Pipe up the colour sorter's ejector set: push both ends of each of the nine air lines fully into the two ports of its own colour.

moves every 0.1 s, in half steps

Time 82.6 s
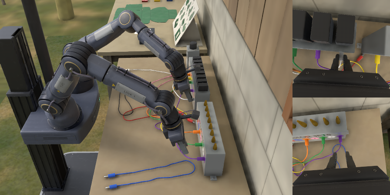C536 R528705448534594499497500400027e439614466 L545719544536593500498501400019e473637598

L492470502e497494510
L478448502
L463436505
L442446502
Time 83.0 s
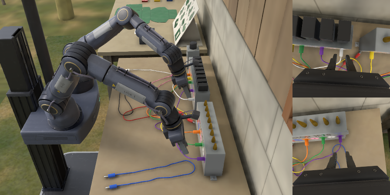C536 R528705448534594499497500400027e439615466 L541709544536593499498500400027e469631600

L429468504
L436484504
L457492504
L477496501
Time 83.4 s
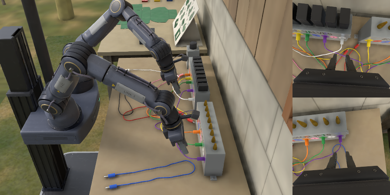C536 R528705448534594499497500400027e439615466 L529705545536593500498500400027e463623603

hold
hold
hold
B500505500
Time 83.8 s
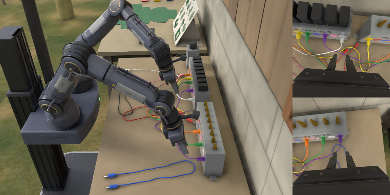C536 R528705448534594499497500400027e439615466 L528705545536593500498500400027e463622604

B499517500
B497532500
B497541500
L497498505 B497540500
